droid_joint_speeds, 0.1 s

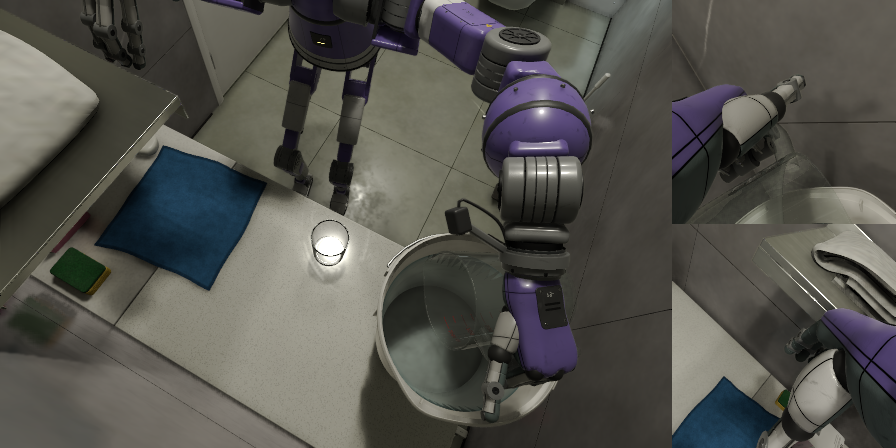R joints 164 29 -75 82 -87 109 -126, 474 -100 479, 0 0 -100, 100 0 0, 96, tips 15 -12 123, 21 106 124, 4 106 125, -13 107 122. L joints 146 39 -99 44 75 -53 41, 760 398 360, 43 -5 -90, -81 -46 -37, 0, tips 69 -94 79, 23 -46 58, 5 -46 56, -12 -46 58. Torso joints 374. Camera 819 202 834, -38 -5 -92, -25 97 5

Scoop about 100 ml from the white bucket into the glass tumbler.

[0.00, 0.00, 0.00, 0.00, 0.00, 0.00, 0.00, 0.00, 0.000, 0.000, 0.000, 0.000, 0.000, 0.000, 0.000, 0.000, 0.000, 0.000, 0.000, 0.000, -0.02, 0.02, 0.00, 0.03, -0.01, 0.02, 0.02, 1.00, 0.000, 0.000, 0.000, 0.000, 0.000, 0.000, 0.000, 0.000, 0.000, 0.000, 0.006, -0.011, 0.000]
